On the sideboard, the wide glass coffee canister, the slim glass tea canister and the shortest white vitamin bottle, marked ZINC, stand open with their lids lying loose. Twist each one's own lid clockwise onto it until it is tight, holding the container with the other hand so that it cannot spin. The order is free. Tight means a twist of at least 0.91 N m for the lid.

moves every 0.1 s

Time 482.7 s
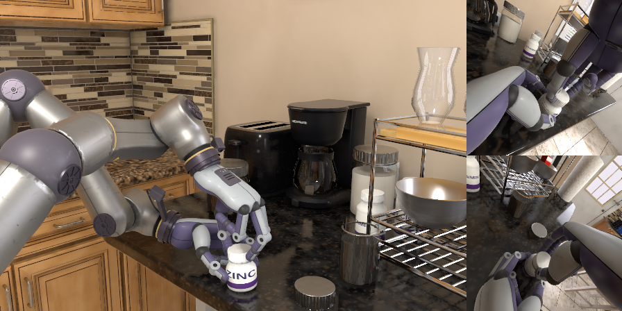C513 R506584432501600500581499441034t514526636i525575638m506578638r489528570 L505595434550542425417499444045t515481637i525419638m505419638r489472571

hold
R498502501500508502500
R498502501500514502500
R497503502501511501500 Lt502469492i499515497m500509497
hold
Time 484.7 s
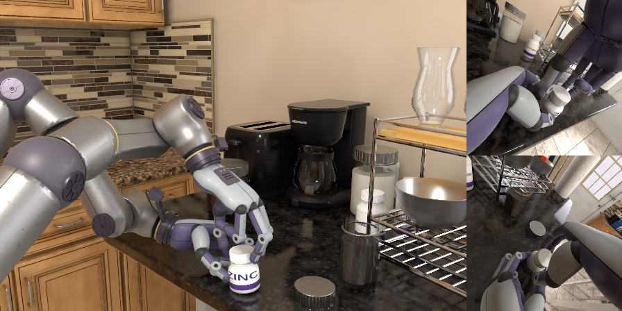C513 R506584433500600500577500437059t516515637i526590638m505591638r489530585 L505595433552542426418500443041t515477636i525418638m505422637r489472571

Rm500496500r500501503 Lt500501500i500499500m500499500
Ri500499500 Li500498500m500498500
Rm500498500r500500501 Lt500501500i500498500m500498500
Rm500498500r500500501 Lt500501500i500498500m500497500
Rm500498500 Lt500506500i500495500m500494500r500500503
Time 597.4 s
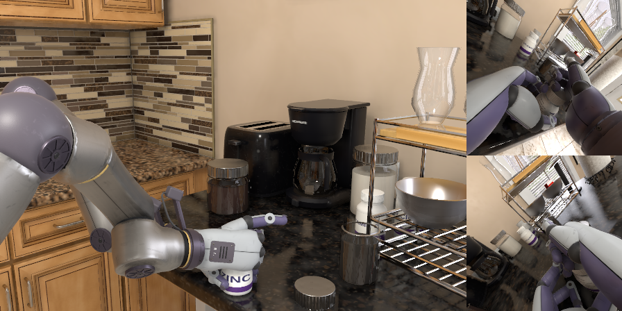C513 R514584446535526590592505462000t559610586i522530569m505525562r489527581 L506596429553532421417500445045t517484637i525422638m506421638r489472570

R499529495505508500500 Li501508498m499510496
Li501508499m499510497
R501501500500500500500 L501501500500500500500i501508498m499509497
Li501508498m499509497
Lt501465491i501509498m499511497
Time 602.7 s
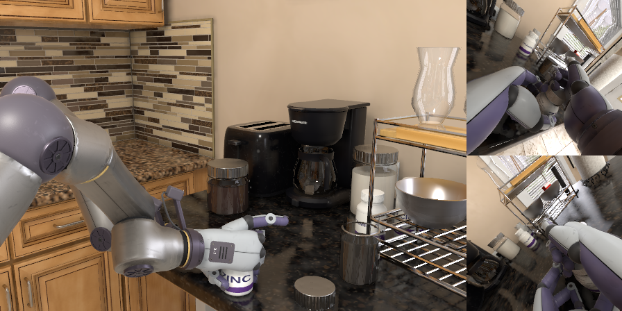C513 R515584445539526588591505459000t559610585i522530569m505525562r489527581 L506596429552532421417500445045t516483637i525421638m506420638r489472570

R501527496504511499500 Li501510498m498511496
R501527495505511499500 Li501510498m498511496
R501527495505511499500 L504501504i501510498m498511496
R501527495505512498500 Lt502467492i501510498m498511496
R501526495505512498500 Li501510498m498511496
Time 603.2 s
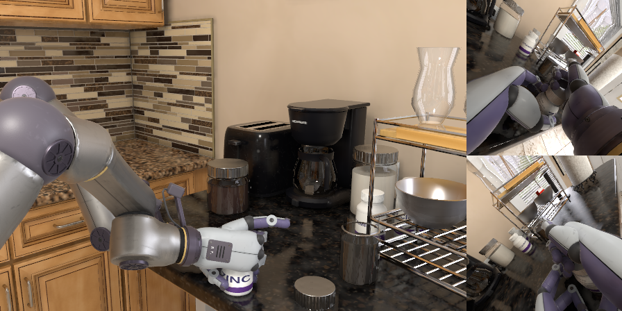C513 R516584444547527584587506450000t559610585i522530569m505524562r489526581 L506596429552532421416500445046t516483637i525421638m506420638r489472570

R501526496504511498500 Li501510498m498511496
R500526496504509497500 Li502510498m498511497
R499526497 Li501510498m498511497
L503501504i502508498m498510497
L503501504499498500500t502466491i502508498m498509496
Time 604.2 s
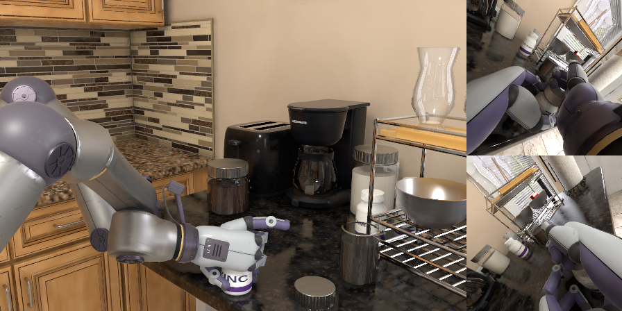C513 R517584444554527580581507442000t559610585i522530569m505525563r489527581 L506596428553532421417500444043t515482636i525422637m505421638r489472570

R498522498503501496500 Li502508499m498510497
R498519498502500496500 L502501504i502508499m498510497
R498515498502499496500i500501495m500501493 L502501503i502508498m498510496
R497512498502499496500t502500500i500501501m500501499r500501497 Lt503467491i502508498m498510496
R497508499502499496500t506498501i500506515m500506521r500507506 L501501503t503466491i502508498m498510496
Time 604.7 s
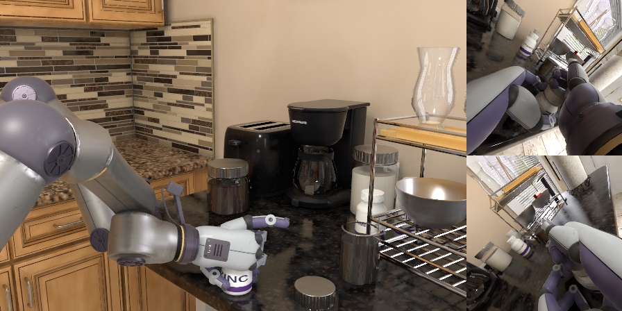C513 R517584444551527581584505446000t561610586i522530569m505526564r489528583 L506596428553532422417500444043t516482636i525422638m505421638r489472570

R497505499501498496500t510496502i500511526m500516536r499509510 Lt503467492i502508498m498510497
R498502499501497497500i501513525m500516532r499512512 Lt503467491i501509498m498511496
R500499500501498497500t506497501m500515524r499510508 L501501502t503469492i501511498m498512496
R500495500501498498500i500506506m500509511r499508506 L499501501i501512497m498514495
R500493500m500504504r500505503 Li501513497m498515495
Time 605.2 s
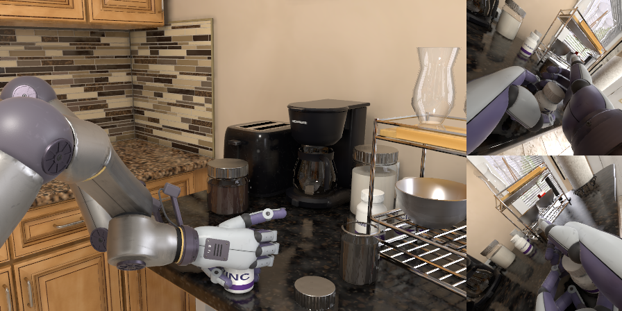C513 R516583444548526584586502450000t571605587i523545597m506545603r488543598 L506596429554532422418500443042t516478636i525419638m506418638r489472569

R500491499m500501500r500500501 Li501513497m498515495
R500488499500499499500r500498499 Li501513497m498515495
R501484498 L500501500i501513497m498515495
R503482496500497500500 Li501513498m498515495
R505481494500495500500i500505506m500505506r500505505 Li501513498m498515495
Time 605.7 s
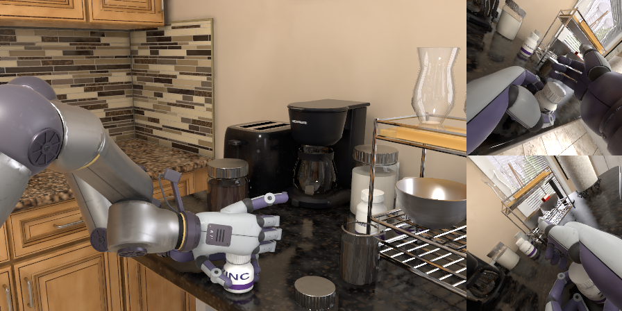C513 R516575443545526585588502453000t571605588i523545598m505545603r488542598 L506596429554532422418500443042t516478636i525419638m505418638r489472569

R507486492497493500500i501514513m500513514r499512512 L500499500i501513498m498515495
R506492491494491499500i501513512m500513513r499512512 L500496500i501514497m498515495
R506495488492489499500m500509507r499509508 L502491504500499500500i501514497m498515495
R506495487491487498500m500504502r500504503 L504487509500498500500i501513497m498515495
R507495487490487497500 L509488519500494500500i501513498m498515495
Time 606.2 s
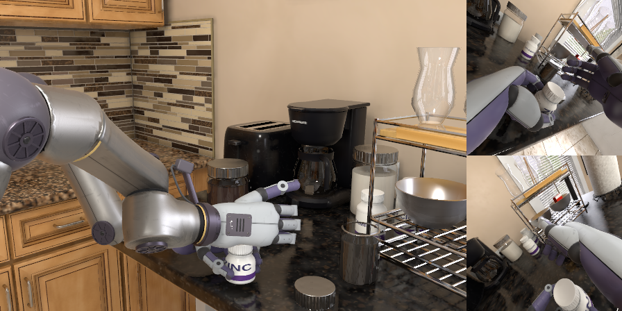C513 R519572438531534589595496469000t571605588i524559611m505559616r487556611 L507593431555532423419500442042t516478636i525419638m505418638r489472570

R506497487489487497500 L513492529500490500500i501513498m498515495
R506497487489486497500 L516496536500485500500t504471493i501513498m498515495
R507497488490486496500 L518499540500482500500i501514497m498515495
R507497489490487495500 L519500540500481500500i501514497m498515495
R506498489489487495500 L520500541500481500500i501514497m498515495
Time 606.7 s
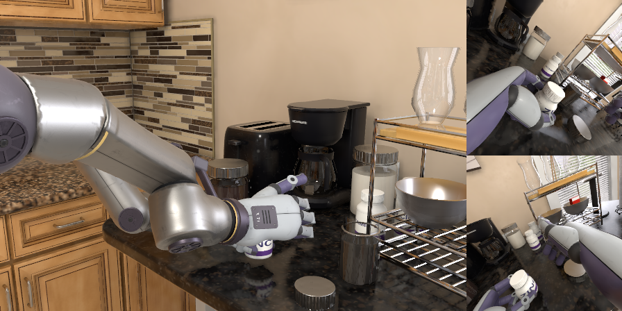C513 R522571431510552585599484498000t571605588i524559611m505560617r487556611 L517591453575532442439499420042t517478636i525419638m505418638r489472570

R506498489489487495500 L520499540500481500500t502472492i501514497m498515495
R506499491490487495500 L520500540500480500500i501514497m498515495
R505500491490488494500 L519500540500480500500i501514497m498515495
R505500492490488494500 L520500540500480500500i501514497m498515495
R505500493490487494500 L520500540501481500500i501514497m498515495
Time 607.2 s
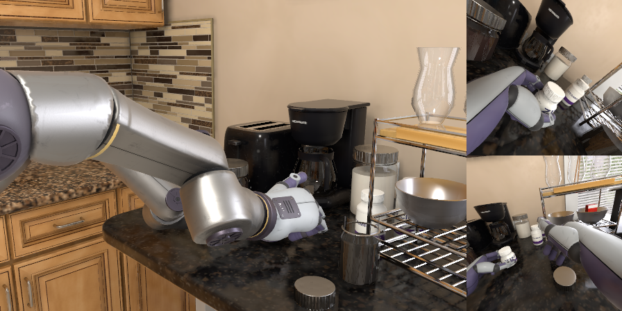C513 R524571426497567574594476525000t571605588i524559611m505560617r487556611 L529591476591531472470499404042t517478636i525419638m505418638r489472570

R506501493489487493500 L520500540501481500500i501514497m498515495
R505501494489488493500 L520500541500480501500i501514497m498515495
R504502494490488494500 L520501539500481501500i501514497m498515495
R504502494491489494500 L517503533500485500500i501514497m498515495
R504502495491489494500 L514506527500489500500i501514497m498515495
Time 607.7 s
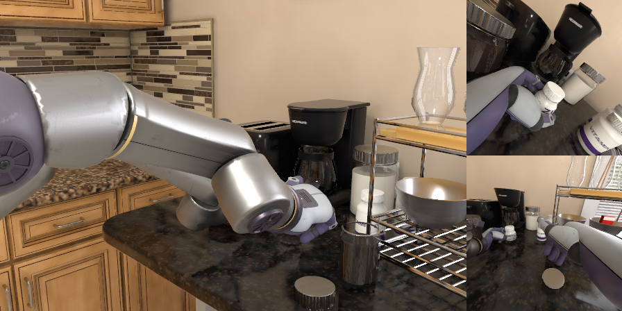C513 R526573422491581559582473551000t571605588i524559611m506560617r487556611 L539592497595531501501499400042t517478636i525419638m506418638r489472570

R503502496490488494500 L509508519i501514497m498515495
R504503496490488494500 L504511509500498500500i501514497m498515494
R503503496490488493500 L501509503i501514497m498515494
R503503497490488493500 L501507500t501476494i501512498m499513496
R503503498490489494500 L500504500t500490498i501505499m499506499
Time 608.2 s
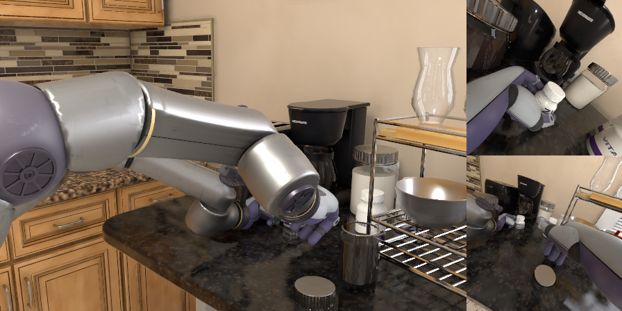C513 R528575419490591540564475573000t571605588i524559611m506560617r487556611 L541596501595532504504499400043t517478636i525419638m506418638r489472570

R503504497490489494500 Lt500501500i500499500m500500501
R502504497490489494500 Li500499500m500499500
R503505498489488495500 L500501500500500500500t501501500i500498500m500498500
R503505499489488495500 Lt501501500i500498500m500498499
R502506499489489494500 Lt501504500i500496500m500496500r500500501
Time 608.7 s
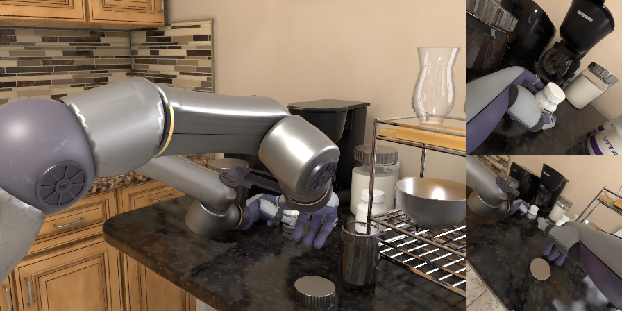C513 R529578417493598519544486589000t571605588i524559611m506560617r487556611 L541596501595532504504500400049t517481636i525416638m505415638r489472570

R502506499489489494500 L497500500t500510500i501491500m500491500r500501507
R502507499489489495500 L493498499t499511500i501490500m500491500r500498514
R502506499490490496500 L486494499r500498513
R502505499492491496500 L480490499t500500501i500500499m500500499r500497510
R501503499494494498500 L477486495500499500500t500503501i500497500m500497500r500497508
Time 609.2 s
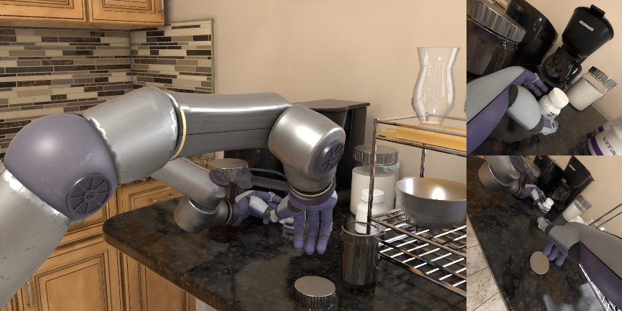C513 R531581415500600501526499597000t571605588i524559611m505560617r487556611 L534593501595532504505500400067t517491637i526407638m506407638r489470585

R500501500 L478485489500498500500t500508500i501491500m500491500r500498504
L483484479500496500500t500510499i501489500m500489500
L488482469500493501500t500507500
L493481459499491501500t500504500
L496481454499490501500
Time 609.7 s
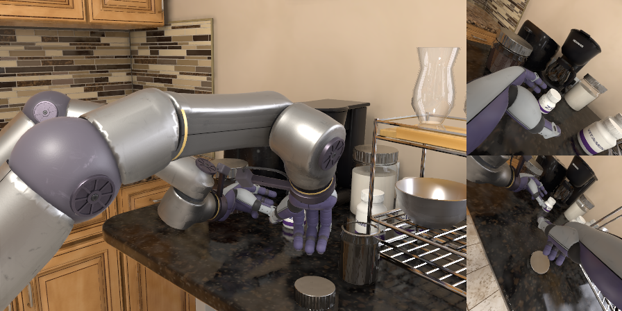C513 R530581416500600500525500597000t571605588i524559611m505560617r487556611 L527584486593533515516499401089t516502637i527396638m505396638r489469588

L498481454500490501500
L498482457500491501500
L499487467499493501500
L500491477499496501500
L500496489500498501500
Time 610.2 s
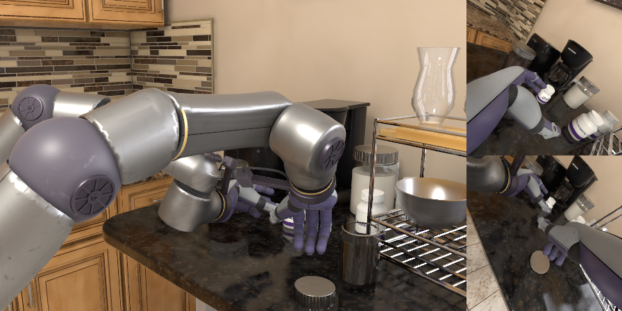C513 R530581416500600500525500597000t571605588i524559611m506560617r487556611 L525577469590534527529499404089t516502637i527396638m505396638r489469588

L500498496
hold
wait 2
Rt505494504i500504506m500501501
Rt513467522i501517521m500510508r500496498
Rt500433541i503539527m500527517r501491494
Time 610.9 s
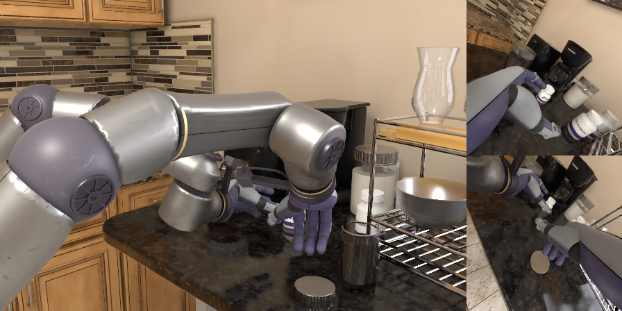C513 R531581416500600500525500597000t577596595i524565620m505563619r487555611 L525577468590535527529500404089t516502637i527396638m505396638r489469588

Rt463408544i504544519m500539520r501482485
Rt441417527i503536505m500540512r501481482
Rt447447508i502518498m500527503
Rt475475498i501508498m500516500
Rt488490497r500496495
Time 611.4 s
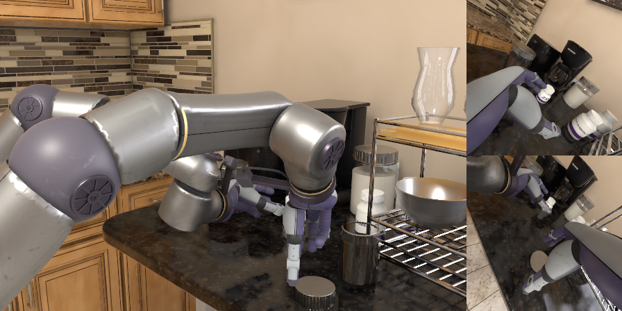C513 R531581416500600500525500597105t522491637i528614638m506612638r489533592 L525577468590535527529500404089t516502637i527396638m505396638r489469588

hold
hold
Lt500503500i501495499m500498500
Lt500515497i502482493m500488496r500494511
Lt500527490i503469485m500477491r497462535
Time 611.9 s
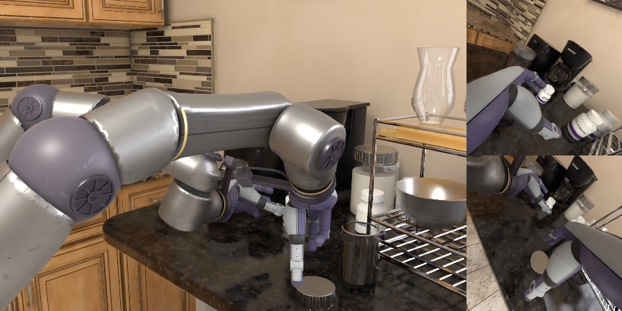C513 R531581416500600500525500597106t517487635i528615637m506615638r489531588 L525577468590535527529500404100t516507636i528389636m506392637r489468591

Lt503533481i503471482m500470484r493417535
Lt500523484m500474484r491401510
Lt499511489i501489490m500485489r493425488
Lt499504494m500491492r497467487
Lr499488492
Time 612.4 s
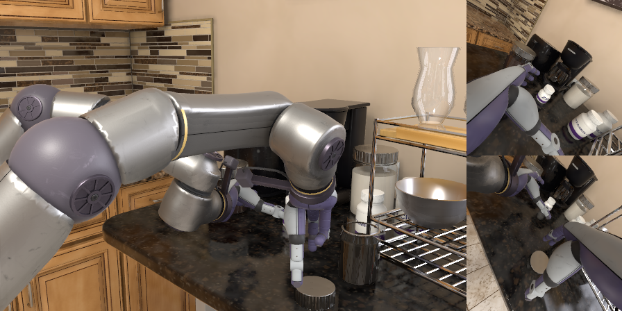C513 R531581416500600500525500597106t517487635i528615637m505615638r489530588 L525577468590535527529500404105t517540617i532357615m506357617r480359614

Rt500507501i500499500m500499499 Lt500497502i500501502m500502502r500500501
R504505502t500510502i499493501m500493500 Lt499492508i499507508m500509509r501507507
R509512506m500490500 Lt499489510i499512511m500511511r501511510
R513521509t499505500i499494500m500495500 Lt500488509i498513511m500512510r501512510
R514525510501501499500i500496500m500496500 Lt500489507i498514510m500512509r501512509
